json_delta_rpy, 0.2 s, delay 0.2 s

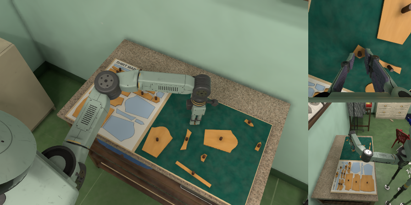R 768 -217 45, 0 0 -100, -79 -61 0, 28. Base. Camera 209 -412 1042, 44 33 -84, 59 -81 -2

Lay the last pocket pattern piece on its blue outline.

{"arm": {"position": {"x": 0.1, "y": 0.3, "z": -0.6}, "grip": 0.00}}
